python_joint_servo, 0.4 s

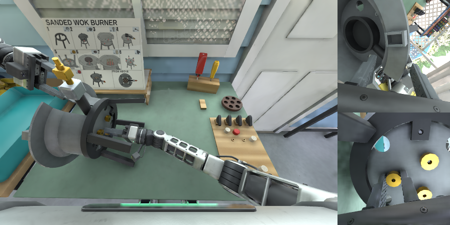R joints 22 -1 -64 71 140 -30 137, 335 245 85, 8 99 14, -22 -12 97, 25. L joints 93 70 -99 73 153 -102 17, 398 331 265, -28 -84 -46, 34 -53 77, 63. Torso joints 418. Base. Head 0 52. Camera 115 0 496, 62 0 -79, 0 -100 0
right.servo_j([0.380, -0.013, -1.111, 1.248, 2.446, -0.525, 2.394])
right.gripper.move(0.025)
left.servo_j([1.632, 1.229, -1.736, 1.266, 2.679, -1.776, 0.292])
left.gripper.move(0.063)
torso.move(0.418)
base.move(0.000, 0.000, 0.000)
head.move(0.000, 0.908)

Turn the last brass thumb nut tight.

right.servo_j([0.381, -0.009, -1.116, 1.256, 2.445, -0.508, 2.404])
right.gripper.move(0.040)
left.servo_j([1.604, 1.251, -1.733, 1.375, 2.675, -1.686, 0.308])
head.move(0.002, 0.906)
